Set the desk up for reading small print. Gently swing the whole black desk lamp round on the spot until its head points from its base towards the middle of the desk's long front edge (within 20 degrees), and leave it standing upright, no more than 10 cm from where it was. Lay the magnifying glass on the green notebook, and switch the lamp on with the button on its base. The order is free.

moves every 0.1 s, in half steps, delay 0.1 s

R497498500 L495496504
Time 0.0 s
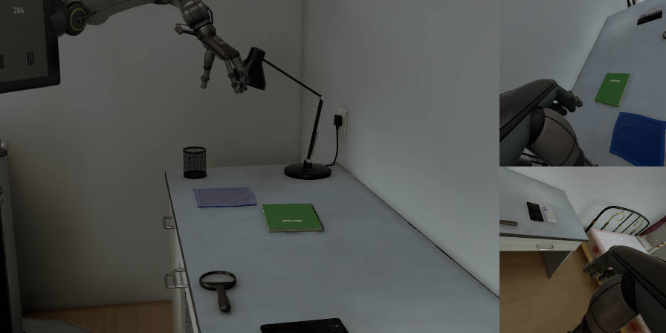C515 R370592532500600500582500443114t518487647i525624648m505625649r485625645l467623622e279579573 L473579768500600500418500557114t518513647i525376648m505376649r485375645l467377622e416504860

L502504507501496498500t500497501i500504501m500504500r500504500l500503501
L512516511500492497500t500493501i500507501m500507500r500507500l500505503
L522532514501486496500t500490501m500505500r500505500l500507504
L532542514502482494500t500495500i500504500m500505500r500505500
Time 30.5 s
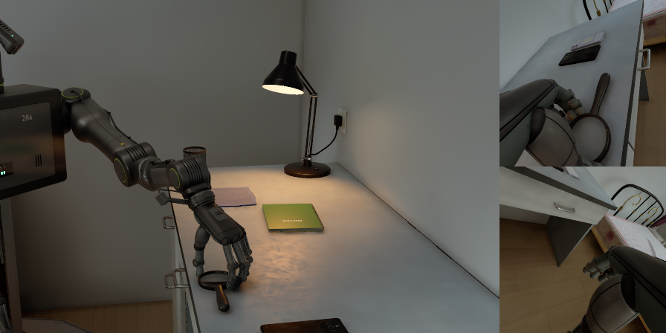C515 R370668532500600500582500443114t518487647i525624648m505625649r485625645l467623622e279654573 L477661592496600492422502563080t517495648i525397649m505397648r485405645l467409630e417621688

L498478506t501487500i500508500m500502500r500498500l500491500
L500466507t501476499i500513500m500505499r500497500
L500450513t502469497i500517499m500508499
L506442522500498500500
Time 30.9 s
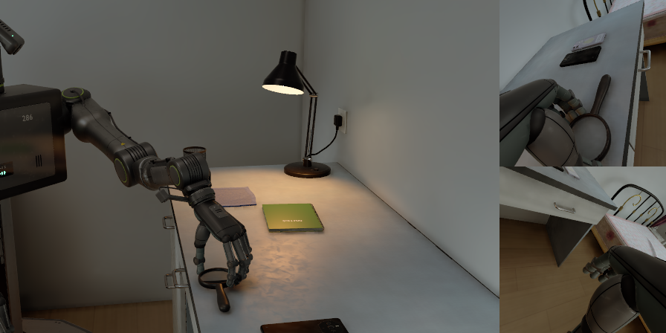C515 R370668532500600500582500443114t518487647i525624648m505625649r485625645l467623622e279654573 L477658593496600492422502563077t517493648i525398649m505397649r485404645l467402630e418620688

L511442536i499518499m500509499
L515450546
L510468540
hold
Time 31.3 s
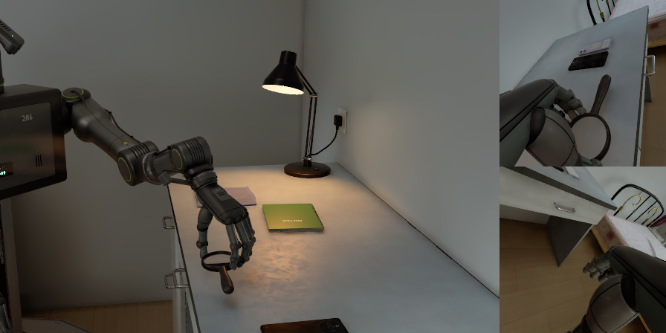C515 R370668532500600500582500443114t518487647i525624648m505625649r485625645l467623622e279654573 L479649598496600492422502562077t517492648i525398649m505397649r485404645l467401630e421622691

hold
hold
hold
hold
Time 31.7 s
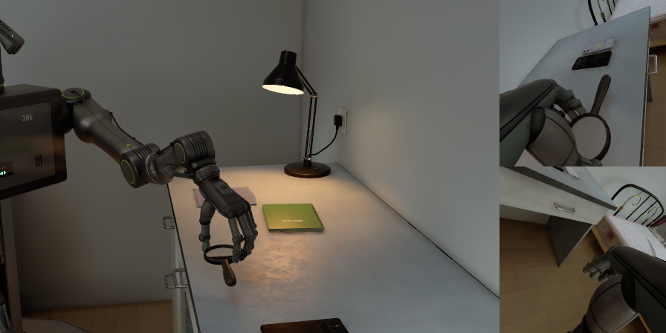C515 R370668532500600500582500443114t518487647i525624648m505625649r485625645l467623622e278654573 L480648600496600492422502562077t517492648i525398649m505397649r485404645l467401630e421622692

hold
hold
L501496506
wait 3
L505498526500498500500
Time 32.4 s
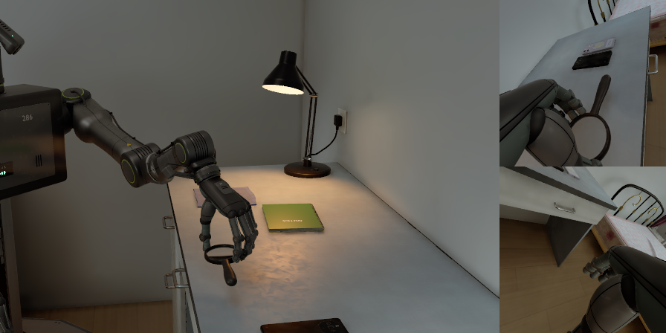C515 R370668532500600500582500443114t518487647i525624648m505625649r485625645l467623622e279654573 L480648600496600492422502562077t517492648i525398649m505397649r485404645l467401630e422622692

L515498551
L529498584500496500500
L539498609500496500500
L547500627500494500500
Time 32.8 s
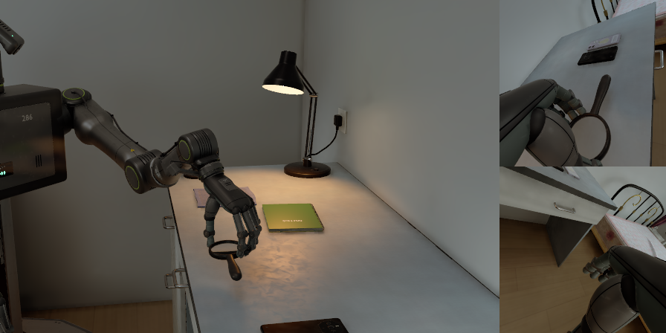C515 R370668532500600500582500443114t518487647i525624648m505625649r485625645l467623622e279654573 L484648611496600492421502561077t517492648i525398649m505397649r485404645l467401630e425631698

L548500633
L550500637499494502500
L550498637
L550500637502494501500
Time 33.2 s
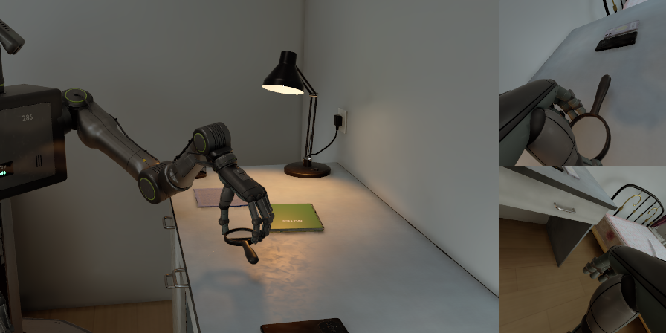C515 R370668532500600500582500443114t518487647i525624648m505625649r485625645l467623622e278654573 L493648633497600491419503558077t517492648i525398649m505397649r485404645l467401630e433642713

L551498635502494501500
L551498635502494501500
L550498637502494501500
L550500637
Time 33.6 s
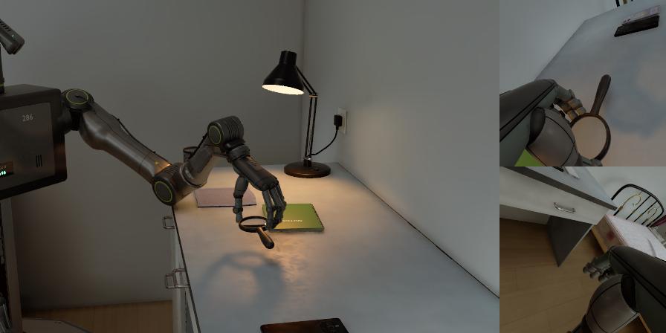C515 R370668532500600500582500443114t518487647i525624648m505625649r485625645l467623622e278654573 L501648656497600491417502555077t517492648i525398649m505397649r485404645l467401630e441647729

L550500637500496500500
L551500635500494500500
L550500634
L497498498500500500500
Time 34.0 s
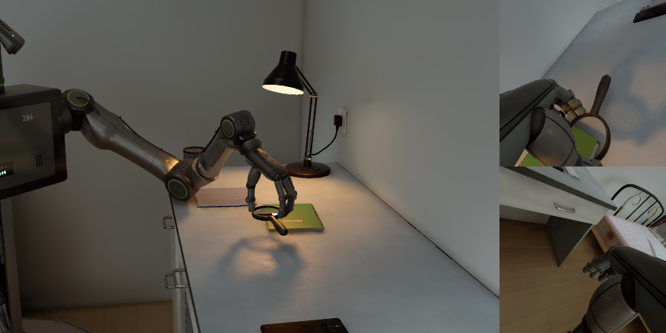C515 R370667532500600500582500443114t518487647i525624648m505625649r485625645l467623622e278654573 L507648672497600491416502554077t517492648i525398649m505397649r485404645l467401630e446648743

hold
hold
hold
hold
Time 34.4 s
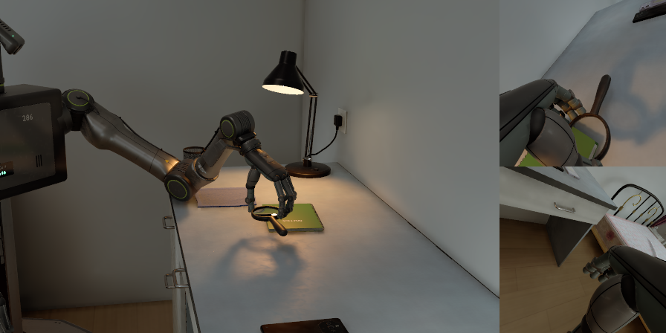C515 R370668532500600500582500443114t518487647i525624648m505625649r485625645l467623622e278654573 L507648672497600492416502554077t517492648i525398649m505397649r485404645l467401630e446648743

hold
R499496502
R500492503
R500486503e509492502 Le497494500
R500480503e508484503 Le494492501
R499474502e506478502 L499500504e492490501
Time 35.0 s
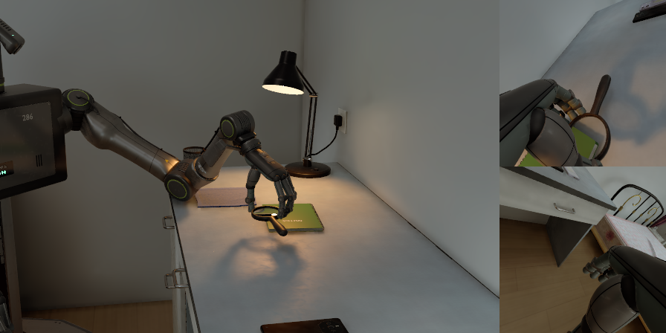C515 R370666532500600500582500443114t518487647i525624648m505625649r485625645l467623622e279653573 L507648672497600492416502554077t517492648i525398649m505397649r485404645l467401630e445648743

R498470503e506476502 Le490490503
R498466503e506470502 Le490488503
R499460502e507466500 Le489484502
R499456502e509460502 L499498502e486482502
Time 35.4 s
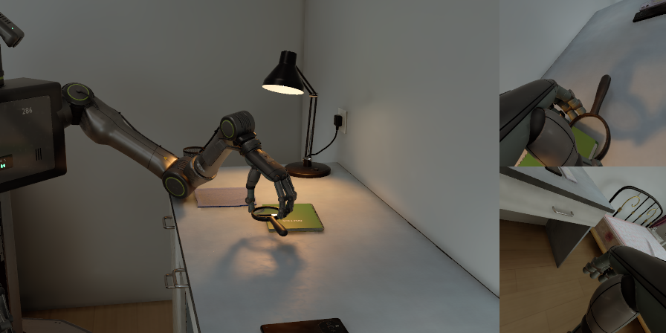C515 R370661532500600500582500443114t518487647i525624648m505625649r485625645l467623622e278647573 L508649672497600492416502553077t517492648i525398649m505397649r485404645l467401630e443646744

R499452502e509458502 Le485480504
R500448503e509454502 Le483478502
R500446503e509452502 Le483476502
R500444503e509450502 Le482476504
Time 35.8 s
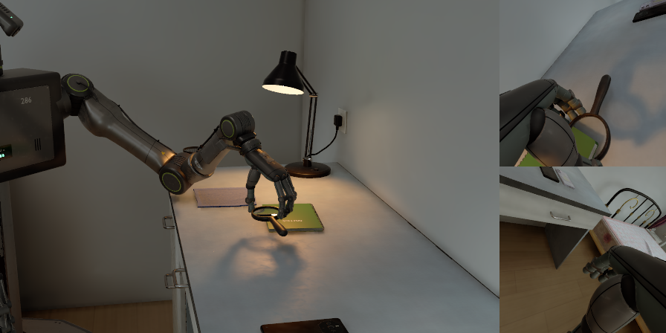C515 R370653532500600500582500443114t518487647i525624648m505625649r485625645l467623622e278639573 L507649672497600492416502554077t517492648i525398649m505397649r485404645l467401630e441642745

R499442504e507448500 Le482474504
R498440503e507448500 Le482472504
R498440503e507446500 Le482472504
R499440502e507446500 Le483470502
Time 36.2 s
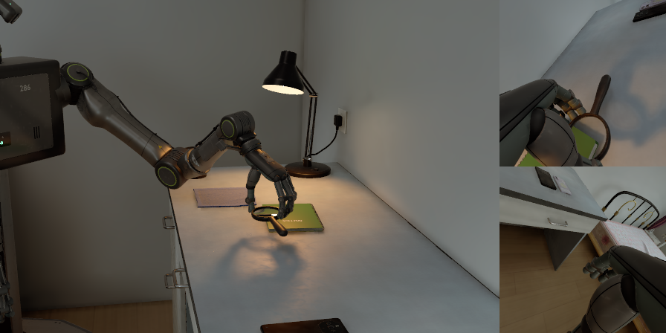C515 R370643532500600500582500443114t518487647i525624648m505625649r485625645l467623622e278630573 L508649672497600492416502554077t517492648i525398649m505397649r485404645l467401630e438638746

R500440503e509448502 Le483470502
R500442503e509448502 Le483470502
R499444502e509450502 Le483468502
R499446502e508452503 Le483468502
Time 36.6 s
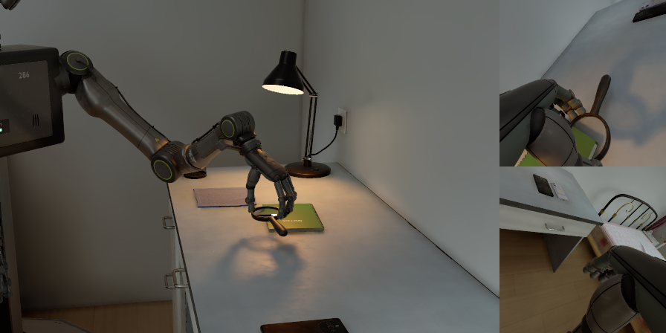C515 R370634532500600500582500443114t518487647i525624648m505625649r485625645l467623622e278620573 L508649672497600492416502554077t517492648i525398649m505397649r485404645l467401630e434633746

R499450502e508454503 Le484466501
R499454504e506456505 L499496502e484466501
R499458504e508462503 Le487468500
R499462504e508466503 Le490472500
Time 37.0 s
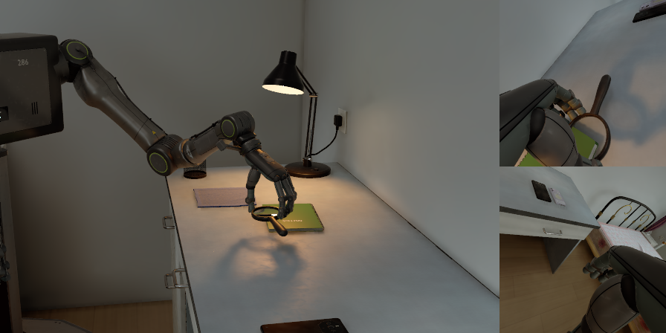C515 R370626532500600500582500443114t518487647i525624648m505625649r485625645l467623622e278612573 L507649672497600492416502554077t517492648i525398649m505397649r485404645l467401630e432628747

R499466502e509472502 Le493478500
R499472502e509476502 Le496480499
R499478502e509482502 L498496503
R499482504
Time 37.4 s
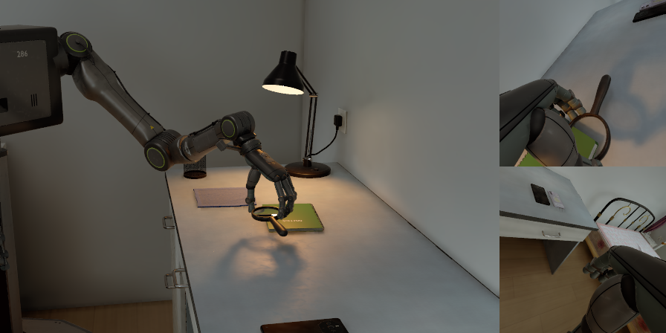C515 R370621532500600500582500443114t518487647i525624648m505625649r485625645l467623622e278608573 L508649672497600492416502554077t517492648i525398649m505397649r485404645l467401630e430625747

R499488504
hold
hold
R499496502
hold
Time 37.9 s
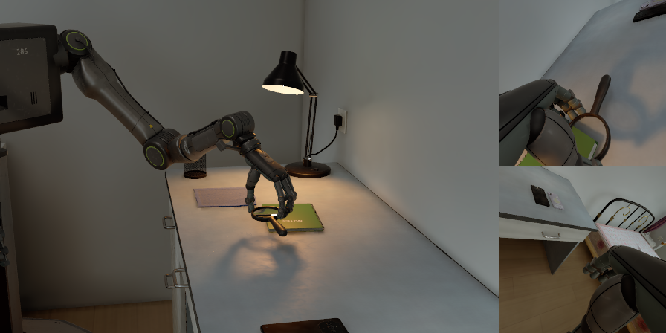C515 R370620532500600500582500443114t518487647i525624648m505625649r485625645l467623622e278607573 L507649672497600492416502554077t517492648i525398649m505397649r485404645l467401630e430625747

hold
L506496522
L515496544500498500500
L528498576500494500500
L537496598497492500500
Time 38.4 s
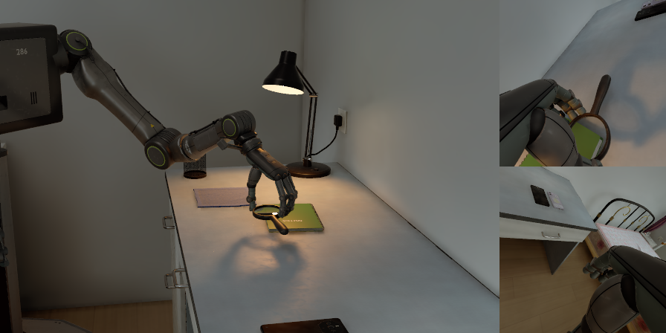C515 R370621532500600500582500443114t518487647i525624648m505625649r485625645l467623622e278607573 L510649678498600492415502553077t517492648i525398649m505397649r485404645l467401630e431625752

L542498614497490500500
L544498622500490500500
L545500623500490500500
L543504617500492500500
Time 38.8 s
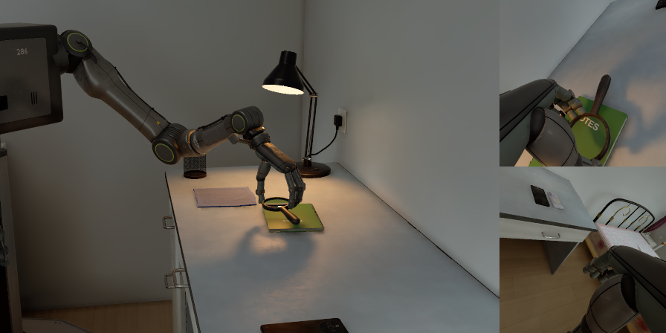C515 R370620532500600500582500443114t518487647i525624648m505625649r485625645l467623622e278607573 L517649697498600491412502548077t517492648i525398649m505397649r485404645l467401630e435624768

L534518595500492500500
L523536567
L512544537
L505542516
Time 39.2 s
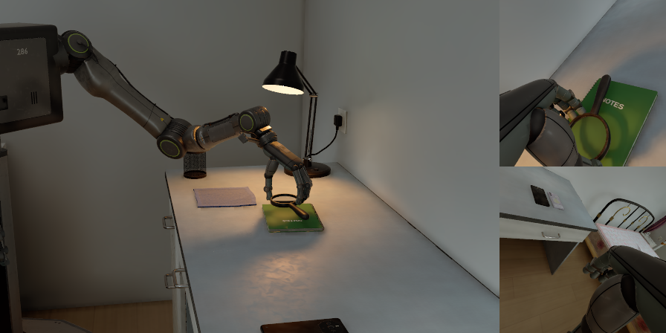C515 R370620532500600500582500443114t518487647i525624648m505625649r485625645l467623622e278607573 L522654710498600491410502545077t517492648i525398649m505397649r485404645l467401630e435624778

L501524506
hold
hold
hold
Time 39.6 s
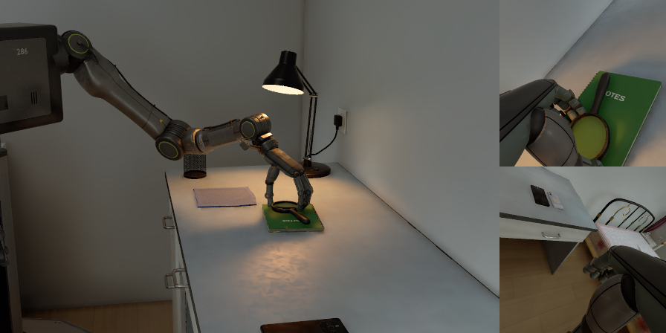C515 R370620532500600500582500443114t518487647i525624648m505625649r485625645l467623622e278607573 L522657711498600491410502544077t517492648i525398649m505397649r485404645l467401630e434625778

hold
L497500500
L498500499
hold
L498498499
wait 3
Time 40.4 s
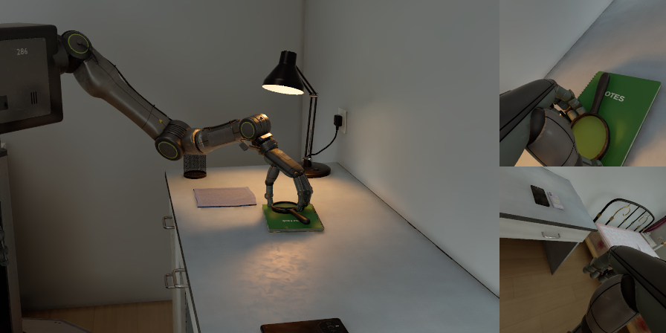C515 R370620532500600500582500443114t518487647i525624648m505625649r485625645l467623622e278607573 L522657710498600491410502544077t517492648i525398649m505397649r485404645l467401630e434625778

Lt501479499i499514499m501507499
L499496502t500493500i500505500m500502500
L499494502t500501500i500499500m500499500
L499490502r500499500l500499500
L499474502i500499500m500499500r500498500l500498500
L497456500t500501500i500499500m500499500r500498500l500498500
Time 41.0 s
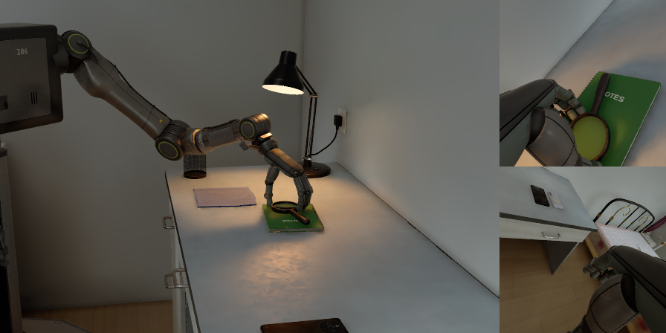C515 R370620532500600500582500443114t518487647i525624648m505625649r485625645l467623622e278607573 L522657710498600491410502544081t517494648i525396649m505396649r485404645l467401630e434625778

L489434494500492500500t500502500i500497500m500497500r500496500l500497500
L480422487500484500500t500506500i500494500m500494500r500491500l500493499
L464424475502472501500t500508500i500491500m500491500r500485500l500488497
L450438467502462501500t500510500i500490500m500490500r500484500l500487496
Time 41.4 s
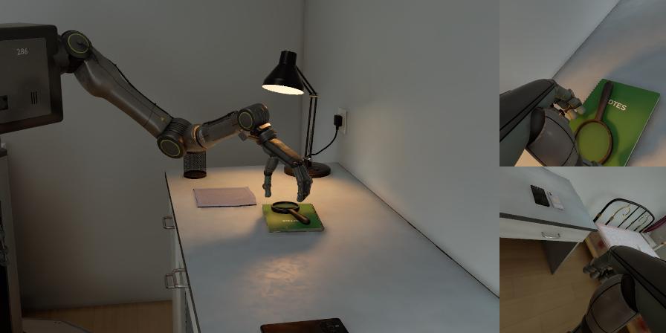C515 R370620532500600500582500443114t518487647i525624648m505625649r485625645l467623622e278607573 L520646709499600491408502539089t517498648i525391649m505391649r485396645l467394629e436623776

L438450459502456501500t501510500i500493501m500489500r500485500l500488495
L434456458500454500500t501510499i500494500m500489500r500488500l500490495
L434458458500456500500i500495499
L436464462500458500500i500495498
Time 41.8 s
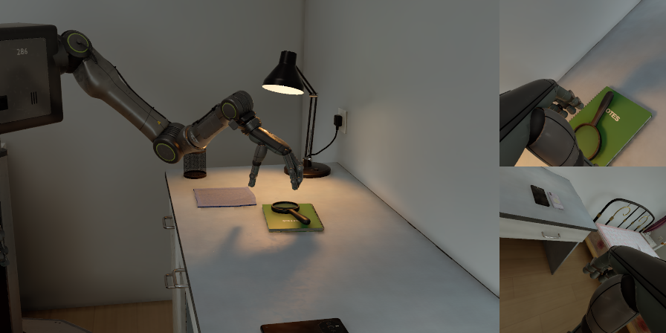C515 R370620532500600500582500443114t518487647i525624648m505625649r485625645l467623622e278607573 L511638702501600491401502515114t518511647i525381650m504377649r485377645l467381624e432627764

L446472469500464500500i500496499
L458480479500474500500
L476486489500484500500
hold
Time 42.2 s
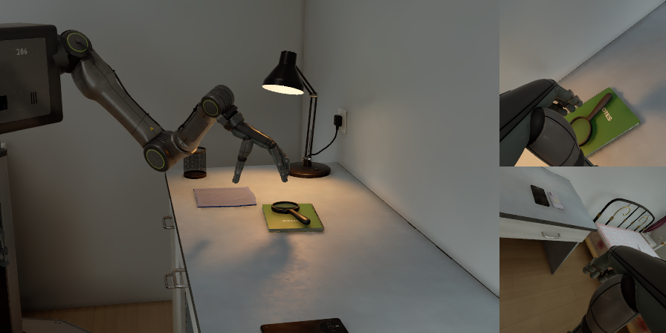C515 R370620532500600500582500443114t518487647i525624648m505625649r485625645l467623622e278607573 L502633697504600491400503495114t518513647i525375648m504375649r485376645l467379623e427629754

hold
hold
L499500502
hold
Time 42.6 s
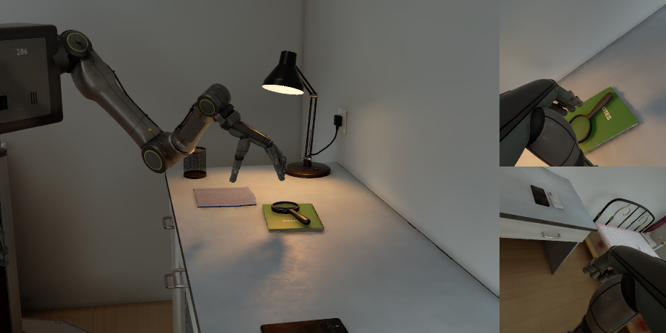C515 R370620532500600500582500443114t518487647i525624648m505625649r485625645l467623622e278607573 L501632697503600491400503493114t518513647i525376648m504375649r485375645l467379623e427629753

hold
hold
hold
hold
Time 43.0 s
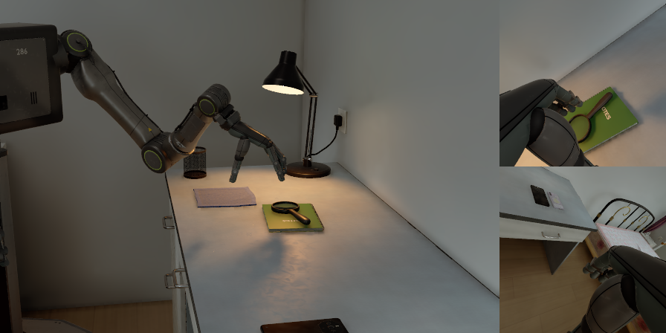C515 R370620532500600500582500443114t518487647i525624648m505625649r485625645l467623622e278607573 L501633696503600491400503493114t518513647i525376648m504375649r485375645l467379623e427629753

hold
hold
hold
hold
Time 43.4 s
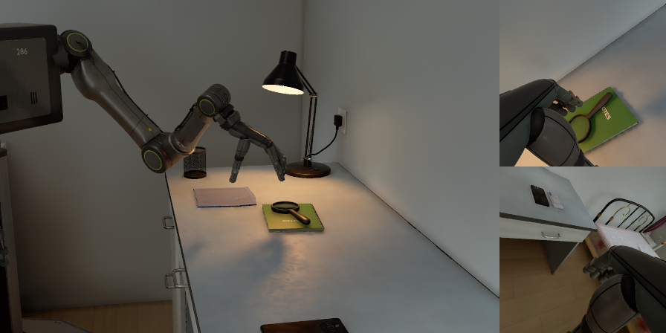C515 R370620532500600500582500443114t518487647i525624648m505625649r485625645l467623622e278607573 L501633696503600491400503493114t518513647i525376648m504375649r485375645l467379623e427629753

done
